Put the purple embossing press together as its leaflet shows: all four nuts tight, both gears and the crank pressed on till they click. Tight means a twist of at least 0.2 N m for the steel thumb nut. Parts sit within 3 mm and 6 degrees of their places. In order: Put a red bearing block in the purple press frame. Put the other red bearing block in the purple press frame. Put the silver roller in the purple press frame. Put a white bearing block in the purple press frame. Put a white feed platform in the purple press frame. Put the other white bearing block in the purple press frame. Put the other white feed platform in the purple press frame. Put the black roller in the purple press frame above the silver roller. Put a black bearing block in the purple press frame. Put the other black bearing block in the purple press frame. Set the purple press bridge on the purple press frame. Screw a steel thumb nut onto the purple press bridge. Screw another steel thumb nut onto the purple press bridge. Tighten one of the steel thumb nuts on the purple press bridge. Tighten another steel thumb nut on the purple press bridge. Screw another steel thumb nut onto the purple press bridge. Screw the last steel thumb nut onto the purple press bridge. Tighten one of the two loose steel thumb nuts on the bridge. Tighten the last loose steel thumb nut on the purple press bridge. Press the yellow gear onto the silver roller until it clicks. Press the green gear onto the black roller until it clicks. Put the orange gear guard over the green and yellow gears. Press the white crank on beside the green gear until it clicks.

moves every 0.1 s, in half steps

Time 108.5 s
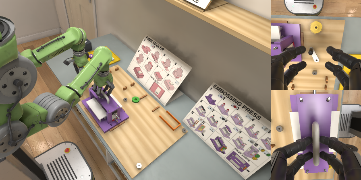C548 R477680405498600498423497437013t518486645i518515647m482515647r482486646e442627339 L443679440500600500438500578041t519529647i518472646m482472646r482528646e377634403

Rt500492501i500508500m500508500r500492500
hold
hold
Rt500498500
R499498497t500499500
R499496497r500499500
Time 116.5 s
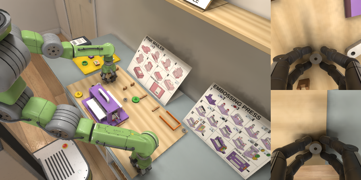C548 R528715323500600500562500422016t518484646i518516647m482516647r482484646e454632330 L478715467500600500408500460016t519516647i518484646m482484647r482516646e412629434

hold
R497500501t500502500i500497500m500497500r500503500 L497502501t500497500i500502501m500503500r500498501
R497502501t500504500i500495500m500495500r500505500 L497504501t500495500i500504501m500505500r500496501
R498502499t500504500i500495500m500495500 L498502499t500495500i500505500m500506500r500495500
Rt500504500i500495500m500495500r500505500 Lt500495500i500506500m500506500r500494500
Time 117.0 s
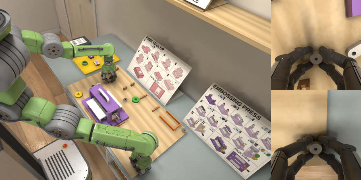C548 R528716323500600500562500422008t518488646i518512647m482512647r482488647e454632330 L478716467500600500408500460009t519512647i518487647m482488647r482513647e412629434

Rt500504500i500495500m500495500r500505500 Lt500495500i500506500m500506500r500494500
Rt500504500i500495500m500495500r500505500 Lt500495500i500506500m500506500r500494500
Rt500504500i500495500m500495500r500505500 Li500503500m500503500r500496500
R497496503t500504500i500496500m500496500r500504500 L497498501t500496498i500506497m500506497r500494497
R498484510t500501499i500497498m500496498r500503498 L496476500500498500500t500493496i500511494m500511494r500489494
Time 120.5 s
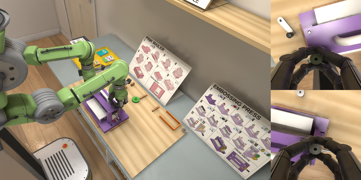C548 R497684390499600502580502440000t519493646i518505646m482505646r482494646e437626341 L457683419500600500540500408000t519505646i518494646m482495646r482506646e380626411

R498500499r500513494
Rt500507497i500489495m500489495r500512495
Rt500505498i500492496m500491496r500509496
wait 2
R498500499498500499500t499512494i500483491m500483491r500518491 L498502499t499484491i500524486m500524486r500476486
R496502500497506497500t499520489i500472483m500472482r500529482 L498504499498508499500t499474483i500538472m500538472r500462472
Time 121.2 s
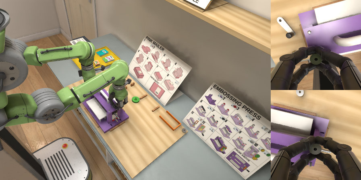C548 R497684390499600501580501440000t519494646i518504646m482505646r482494646e438626342 L457684419500600500539500408000t519505646i518494646m482495646r482506646e380626411

R496502500497544497500t500524486i500467477m500466477r500534477 L498502499498544499500t499469477i500544463m500544463r500456463
R497502501498584499500t500523486m500466477 L498502499500584500500m500543463
R498502499500604500500t500523485i500467476m500466475r500533476 L498502499502606501500
R498500499500608500500t500526483i500464472m500462471r500536472 L498500499500610500500r500459465
R498500499500608500500t499529480i500461467m500459466r500540467 L496500499500610500500
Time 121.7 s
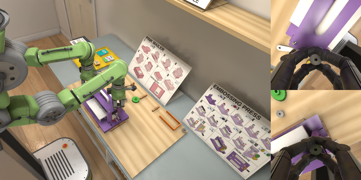C548 R497684390500600500512500401000t519496645i518502645m482504646r482498644e438629342 L457684419500600500460500408000t519502644i518496645m482497645r482504645e380629411

R498500499500610500500t499530478i500459465m500457463r500541465 L498500499500610500500
R498500499500610500500 L498500499500610500500
R498500499500608500500 L498500499500610500500t500473481m500541465
R498500499500608500500 L498500499500610500500
R498500499500608500500r500540466 L498500499500610500500
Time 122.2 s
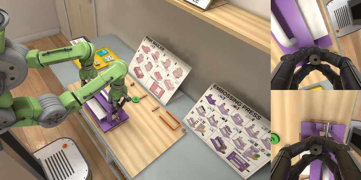C548 R497684390500600500422500437000t519495645i518502644m482504646r482499644e438634342 L457684419500600500401500487000t519500643i518494646m482498645r482503645e381632411

R498500499500608500500 L498500499500610500500t499474481i500544462
R498500499500608500500m500456462 L498500499500608500500
R498498499500610500500 L499500497500610500500m500541464
R498500499500610500500m500455461 L499500497500610500500
R498500499500608500500 L499500497500610500500i500545461
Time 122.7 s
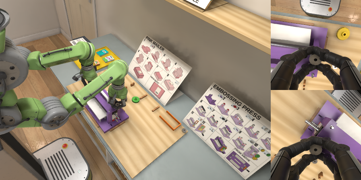C548 R497685390500600500405500532000t519494646i518500643m482506647r482499644e438638343 L457684419500600500436500577000t519500643i518493647m482498645r482504645e381636412

R498498499500608500500 L499500497500610500500
R499500497499608502500 L499500497502610501500
R499500497499608502500m500454460 L496500499502608501500
R499498497500608500500t500533476m500454459 L496500499500608500500
R498498499500608500500m500455460 L496500499500610500500
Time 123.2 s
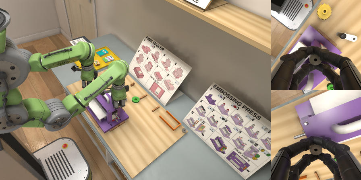C548 R497685390500600500476500597000t519493646i518501643m482505647r482499644e439642343 L457685419500600500531500595000t519500643i518493647m482498645r482504645e382639412

R498498499500608500500e503504503 L496500499500610500500i500546460
R499498497500610500500t499534476 L496500499500610500500
R498498499500608500500 L496500499500610500500
R498498499500608500500 L496500499502610501500
R498500499500610500500 L496500499502610501500
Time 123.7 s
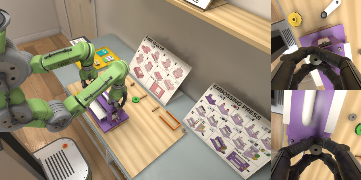C548 R497685390500600500569500572000t519492646i518500643m482507648r482500643e440645344 L457685419500600500597500523000t519500643i518493647m482497645r482505645e383642412

R498498499500610500500 L498500499500610500500
R498498499500608500500 L498500499500610500500
R498498499500600500500 L498500499500602500500
R498498499500564500500 L496500499500564500500
L498498499500522500500r500457464
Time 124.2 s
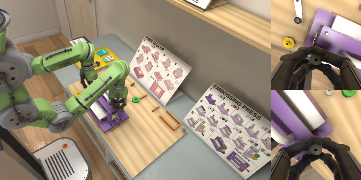C548 R497685390500600500600500502000t519492646i518500643m482507648r482500643e441648345 L457685419500600500585500447000t519500642i518493647m482497645r482505645e383645412

L498498499
hold
Rt500534476i500462467m500454460r500538468 Lt499475482i500546461m500541465r500457465
R498496499500498500500t500526484i500471479m500463472r500529479 L498496499500498500500t499483489i500536473m500532476r500466476
R498494499500488500500t500508494i500493495m500486490r500506495 L498494499500488500500t499500499i500514491m500510494r500489493
R498494499500452500500t500495500i500511503m500504498r500488503 L498494499501452498500t499512504i500495499m500492501r500507501
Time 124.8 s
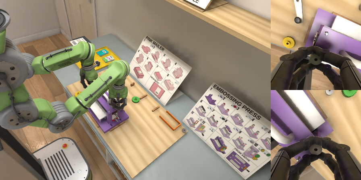C548 R497685390499600500600501504000t519492646i518501644m482508648r482500643e441648345 L457685419500600500586500448000t519501643i518493647m482496645r482505645e384645412

R498494499501414498500t499494500i500513503m500506499r500486504e497482497 L498496499501412498500t500513504i500493500m500490501r500509501e498496499
R496494499501396498500i500512503 L496496499500394500500t500512503i500489502
R496498499500392500500i500508502r500493502 L496498499500390500500i500491502m500494501r500505501
R498502499500392500500i500503500r500498500 L498500499500390500500t500501500i500497500m500498500
R498500499500394500500i500501500 L500500500500390500500
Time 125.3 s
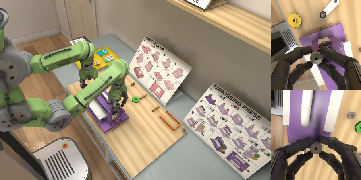C548 R497684390500600500557500582013t518486646i518515647m482514647r482485647e440644344 L457684419500600500592500539015t519515646i518484647m482486646r482514646e383642412

R498500499500394500500 L498500499500390500500i500501500
R498498499500392500500 L498498499500390500500i500501500
R498498499500392500500 L498498499500390500500
R498498499500392500500 L498500499500390500500
R498498499501392498500 L498500499500390500500
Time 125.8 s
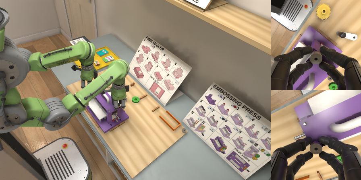C548 R497684390500600500472500596013t518486646i518515646m482514647r482486646e440640343 L457684419500600500525500597013t519514646i518485647m482486646r482515647e382637412

R496500499501392498500 L498498499500392500500
R497498501500392500500 L496498500500390500500
R498498499500392500500 L498498499500390500500
R498498499500392500500 L498500499500390500500
R498500499500392500500 L498500499500392500500
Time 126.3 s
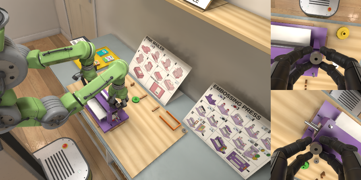C548 R497684390500600500404500527013t518486646i518515646m482514647r482486646e439637343 L457684419500600500431500572013t519514646i518486647m482486646r482515647e381632411

R498498499501392498500 L498498499500392500500
R498498499501392498500 L498498499500390500500
R498498499500394500500 L498498499502390501500
R498498499500392500500e500494500 L498500499500390500500e498490499
R498498499500392500500 L498500499501390498500
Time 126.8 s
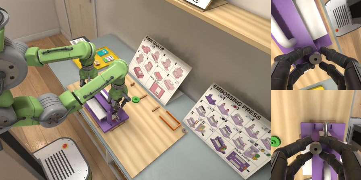C548 R497684390500600500432500427013t518486646i518515646m482514647r482486646e438634342 L457684419499600500405499470013t519514646i518486647m482486646r482515647e381628411

R498500499500392500500 L498498499501390498500
R498498499500394500500 L496498499500392500500
R498498499501392498500 L497498501500390500500
R496498499502392501500 L498498499500390500500e500498500
R496500499500394500500 L498498499500390500500
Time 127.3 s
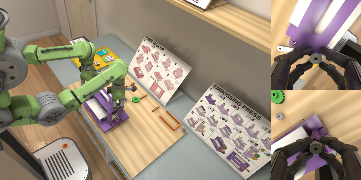C548 R497684390500600500515500401013t518486646i518515646m482514647r482486646e438630342 L457684419500600499466499406013t519514646i518486647m482486646r482515647e380624411

R498498499500392500500e498494499 L498500499500390500500e500502500
R498498499500400500500 L498500499500398500500
R500498500500436500500 L498498499500436500500e500504500
R498500499500476500500 L498498499500476500500
hold
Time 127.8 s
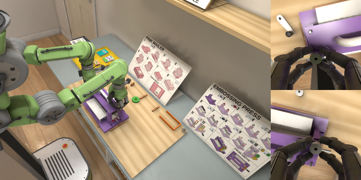C548 R497684390500600500580500441013t518486646i518515646m482514647r482486646e438629342 L457684419500600499544499410013t519514646i518486647m482486646r482515647e380625411

R498498499
Rt500502500i500497500m500497500r500502500 Lt500498500i500503500m500502500r500497500
Rt500505500i500495500m500495500r500505500e497470497 Lt500495500i500505500m500504500r500495500
Rm500495500e499468497 Li500505500r500495500e500502500
Rt500505500i500495500m500495500r500505500 Lt500495500i500505500m500504500r500495500
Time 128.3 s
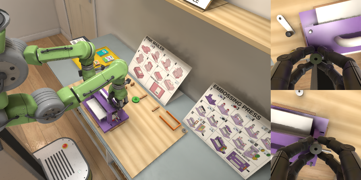C548 R497684390500600500580500440004t518490646i518510647m482509647r482490647e438626342 L457684419500600499544499410004t519510646i518490647m482489646r482510647e380625411

Rt500505500i500495500m500495500r500505500 Lt500495500i500505500m500504500r500495500
Rt500505500i500495500m500495500r500505500 Lt500495500i500505500m500504500r500495500
Rt500505498i500493497m500492497r500507497 Lt500501500m500504500r500496500
Rt500518490i500475486m500474485r500525486 Lt500498499i500503499m500501500r500498499
Rt500528482i500462473m500461472r500537473 Lt500485493i500521489m500519490r500480489
Rt500530480i500460469m500458467r500540469 Lt500473484i500536475m500534476r500465475
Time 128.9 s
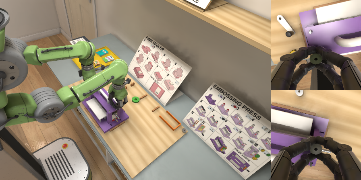C548 R497684390500600500580500440000t518495646i518505646m482505646r482495646e437625342 L457684419500600499544499410000t519506646i518494647m482493646r482506646e380625411

R498498499500508500500i500460469r500540469 L498498499502508501500i500535475r500465476
R498498499500544500500t500524486i500466477m500465476r500534477 L498498499501546498500i500535475m500532478
R498498499500584500500t500523486m500466476 L498498499501586498500
R498496499501606498500t500523485i500466476m500466475r500534476 L498498499500606500500t499476484i500537473m500534476r500465474
R498498499501608498500t500526482i500462471m500462470r500538471 L498498499500608500500t499473481i500541468m500537472r500461470
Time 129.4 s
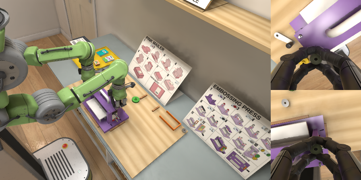C548 R497684390500600500540500408000t519497645i518504645m482503646r482497645e438627342 L457684419500600500492500400000t519504645i518494646m482495645r482504646e380627411

R498498499500608500500t499529479i500459466m500459465r500541466 L498498499500610500500t499470478i500544463m500541467r500458465
R498498499500610500500t499530477i500457463m500457462r500542464 L498498499500610500500t499469477i500545461m500542465r500457463
R498498499500610500500e501508503 L498498499500610500500e504520500
R498498499500610500500 L498496499500610500500
R498498499500608500500t499529478 L496496499500610500500
